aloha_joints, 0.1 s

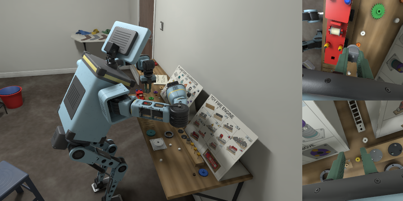R joints 128 58 -95 123 -104 87 -94, 494 -275 96, 28 -10 -95, -35 -94 0, 34. L joints 124 20 -81 111 96 -99 -13, 417 33 138, 1 1 -100, 97 -26 0, 19. Torso joints 346. Base. Camera -277 -1148 871, 45 73 -51, 86 -51 4
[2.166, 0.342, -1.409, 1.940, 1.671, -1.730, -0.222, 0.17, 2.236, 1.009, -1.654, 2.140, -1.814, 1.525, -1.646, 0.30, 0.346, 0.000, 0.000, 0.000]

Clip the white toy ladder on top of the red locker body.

[2.194, 0.237, -1.418, 2.000, 1.706, -1.709, -0.056, 0.00, 2.221, 1.099, -1.661, 2.119, -1.861, 1.451, -1.842, 0.30, 0.343, 0.000, 0.000, 0.000]
